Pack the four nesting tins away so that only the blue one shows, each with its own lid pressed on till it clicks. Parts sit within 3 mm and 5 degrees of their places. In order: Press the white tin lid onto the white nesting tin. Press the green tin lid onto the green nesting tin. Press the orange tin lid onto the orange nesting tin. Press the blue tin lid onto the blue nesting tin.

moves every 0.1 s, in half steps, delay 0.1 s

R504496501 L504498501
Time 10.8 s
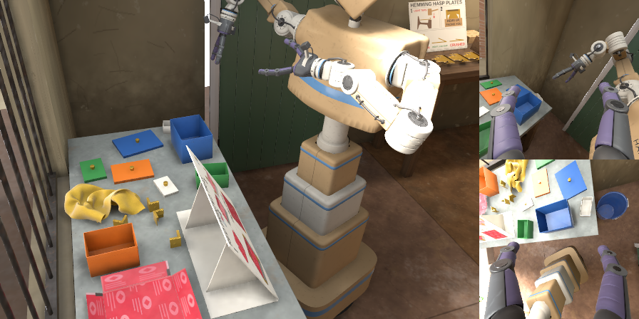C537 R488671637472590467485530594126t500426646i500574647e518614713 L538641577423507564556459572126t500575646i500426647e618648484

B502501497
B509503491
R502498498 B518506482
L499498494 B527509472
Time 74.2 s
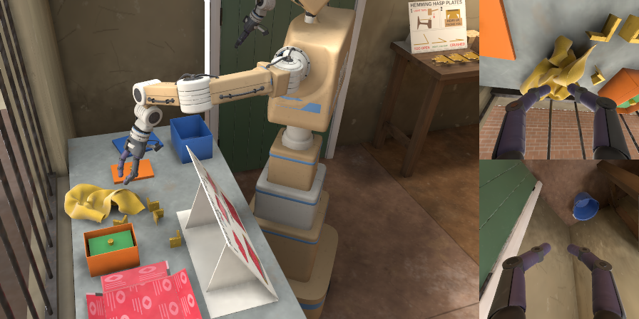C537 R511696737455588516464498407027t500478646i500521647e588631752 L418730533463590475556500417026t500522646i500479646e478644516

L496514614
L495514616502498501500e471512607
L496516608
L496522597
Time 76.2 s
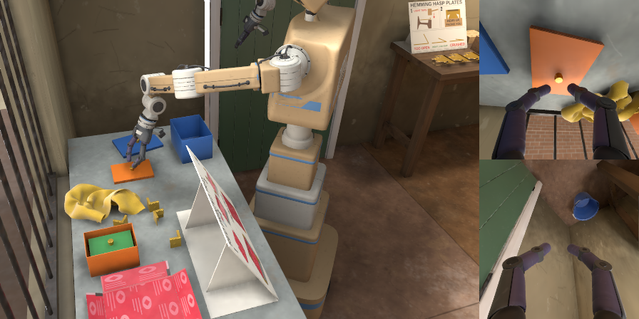C537 R511696738455588516464498407027t500478646i500521647e588631752 L416743567464590475557500418026t500522646i500479646e472653549

hold
L501512498500498500500
L500526496
L501528496t500496499i500506498
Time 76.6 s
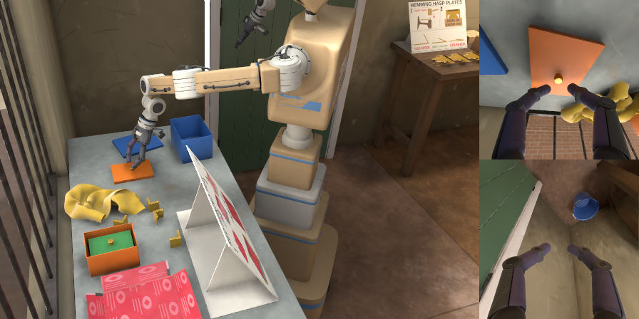C537 R511696738455588516464498407027t500478646i500521647e588631752 L416746566464590475558500418026t500522646i500479646e472655550

L503520499t500500501i500500501
L503512499t500495499i500508498
Lt500501501i500498501
Li500499500
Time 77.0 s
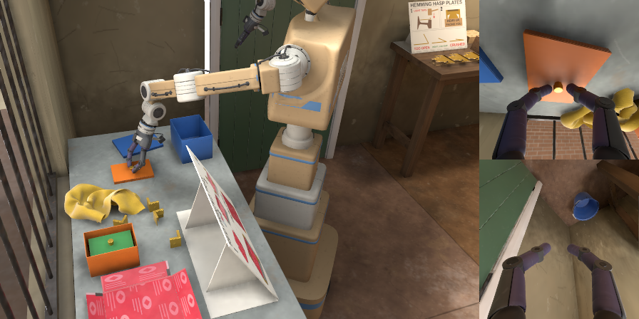C537 R511696738455588516464498407027t500478646i500521647e588631752 L416749566464590474558500418019t500519646i500483645e473657551

Lt500496500i500502501
Lt500496500
Lt500495500
Lt500495500i500505500
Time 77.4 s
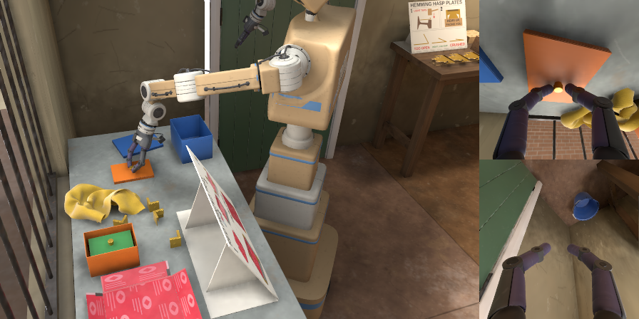C537 R511696738455588516464498407027t500478646i500521647e588631752 L416749567464590475558500418016t500517646i500483647e473657551

Lt500495500i500505500
Lt500495500i500501500
Lt500499499i500502499
Lt500490495i500515493
Lt500482491i500529486
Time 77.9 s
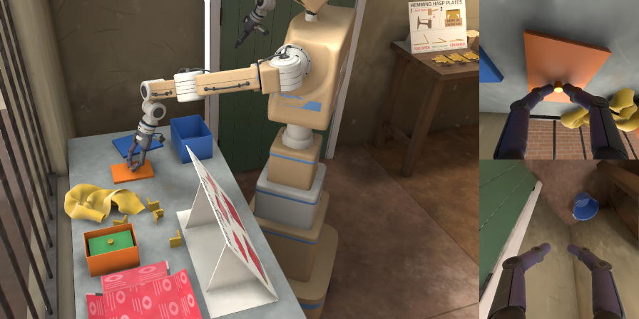C537 R511696738455588516464498407027t500478646i500521647e588631752 L416749567464590475558500418012t500514646i500485646e473657551

Lt500476487i500535479
Lt500477488i500534480
Lt500480490i500530484
Lt500486494i500522490
Lt500491497i500516494
Lt500488495i500519492
L503496497t500484493i500525488
L503484497t500482491i500528486
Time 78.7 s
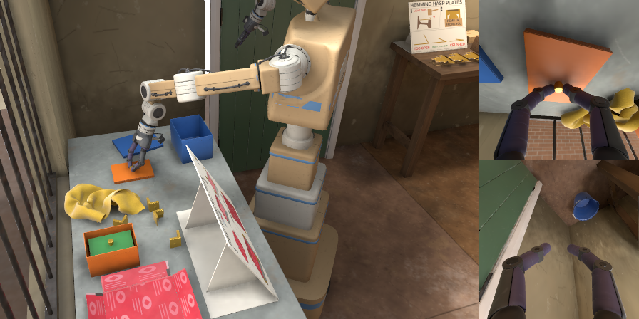C537 R511696738455588516464498407027t500478646i500521647e588631752 L416749567464590475558500418010t500513645i500486646e473657551

L501464496t500483492i500526487
L501436492t500489496i500517493
L502420479t500490496i500516494
L501420453t500489495i500517492
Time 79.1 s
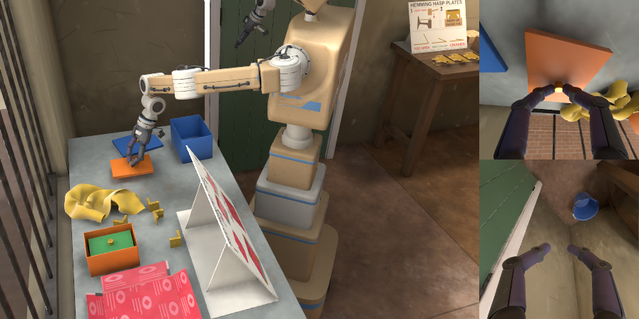C537 R511696738455588516464498407027t500478646i500521647e588631752 L416738565464590475558500418010t500513646i500486646e472651546

L500432425t500486493i500521490
L498450400t500483492i500524488
L500466386500498500500t500481491i500528486e516474416
L500476380t500480489i500531483e523478414
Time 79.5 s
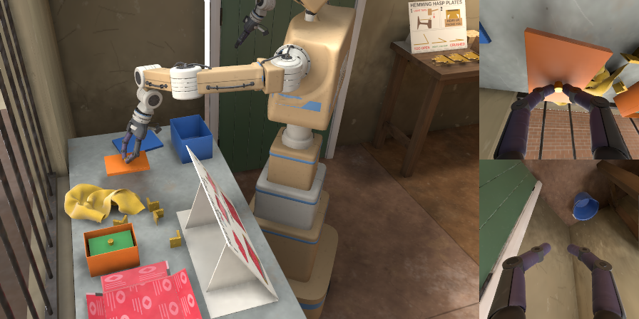C537 R511696737455588515464498407027t500478646i500521647e588631752 L415728547464590475558500419009t500512645i500486646e473644528

L499480382t500477488i500534480
L499482382501498498500
L500482384t500478488
L499482382
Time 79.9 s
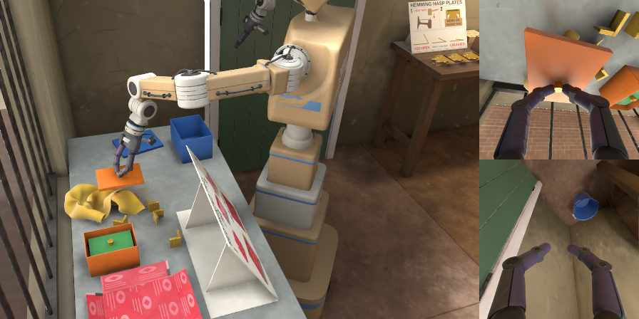C537 R511696737455588516464498407027t500478646i500521647e588631752 L415725523465590475559500419009t500512645i500487646e480641512

L499480382497498501500
L500480384
L500482384
L499484388
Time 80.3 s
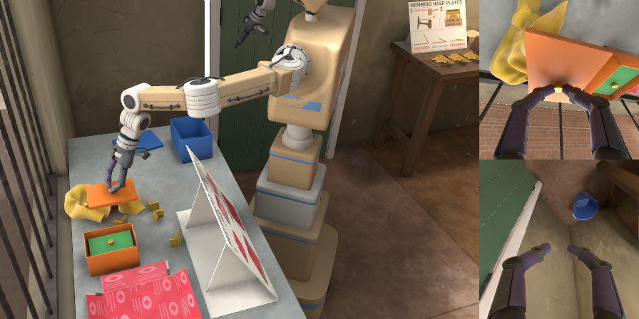C537 R511696737455588516464498407027t500478646i500521647e588631752 L414722499465590474559500420009t500512645i500487646e487641501

L500486390
L502490402
L502494423
L501494453
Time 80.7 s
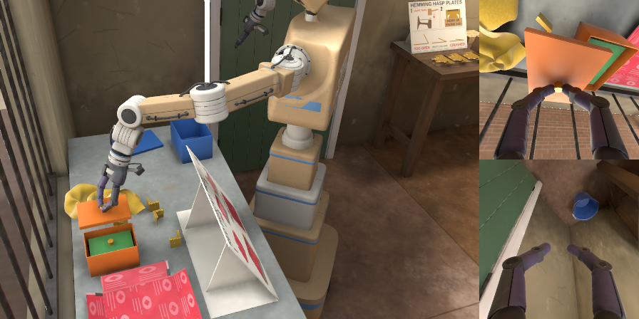C537 R511696737455588516464498407027t500478646i500521647e588631752 L414720479465590474559500420009t500512645i500487646e490641498

L502494477
hold
L503496499
hold
